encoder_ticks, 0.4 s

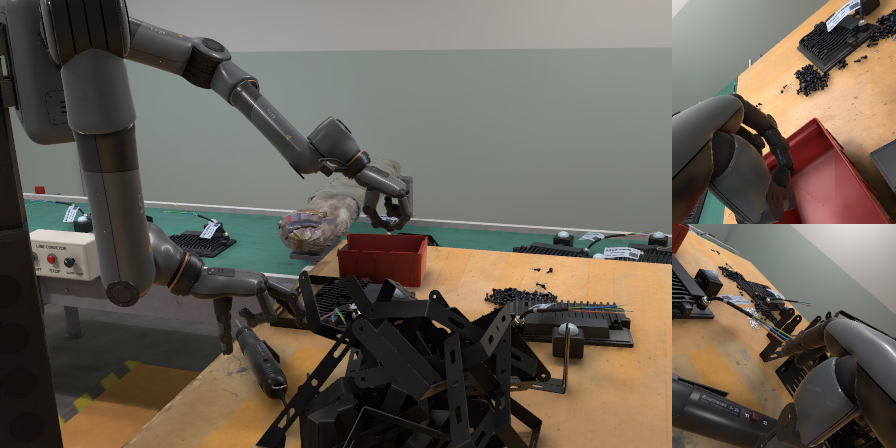R joints -50 99 -39 117 -69 -59 162, 232 -429 89, 32 -10 -94, 90 -27 34, 96, tips 17 -12 122, 29 105 124, 6 106 125, -13 40 67. L joints 71 17 -99 70 34 -30 68, 617 -139 104, 7 -5 -100, -78 62 -9, 0, tips 16 -38 107, 24 -50 109, 6 -44 68, -13 -41 61. Torso joints 727. Camera -106 -1465 591, 39 87 -30, 91 -42 -4
1480,3174,1602,3379,1264,1381,3886,96,17,-12,122,29,105,124,6,106,125,-13,40,67,2856,2245,919,2842,2431,1703,2822,0,16,-38,107,24,-50,109,6,-44,68,-13,-41,61,727

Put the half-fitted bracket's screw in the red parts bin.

1493,3125,1617,3483,1360,1335,3781,86,17,-4,124,28,92,125,6,97,125,-13,40,67,2839,2207,905,2795,2454,1709,2803,0,17,-40,106,24,-47,107,6,-44,68,-13,-41,60,726
